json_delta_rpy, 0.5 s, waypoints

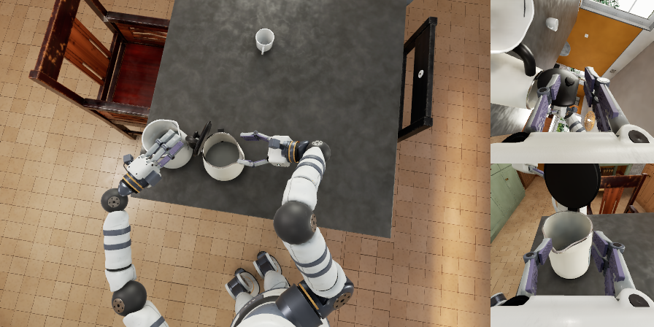R 479 -267 976, 64 63 -44, 69 -72 -3, 70. L 605 -102 1041, 21 -97 -12, 30 -5 95, 42. Camera 310 -145 1878, 14 -10 -98, -59 -81 0

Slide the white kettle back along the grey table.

{"right": {"position": {"x": 57.2, "y": 6.1, "z": 22.2}, "rotation": {"roll": -13.4, "pitch": 12.3, "yaw": -17.4}, "grip": 0.41}, "left": {"rotation": {"roll": 0.0, "pitch": 0.0, "yaw": 0.1}}}
